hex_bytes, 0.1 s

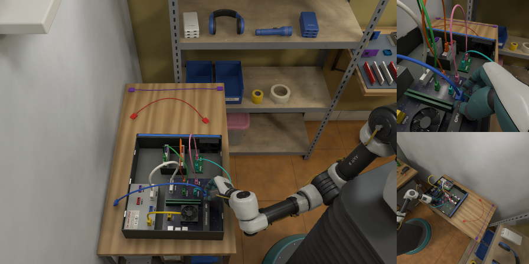R 28 1114 539, -55 84 3, 4 -1 100, 6, tips 14 32 124, 15 62 126, 7 45 63, -10 43 56, -22 42 51. Base. Camera 1215, 0 81 59, 100 0 0

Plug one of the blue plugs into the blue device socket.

7F87FF80C800800800FFF800800800800800800800800800800800800800800800800800800
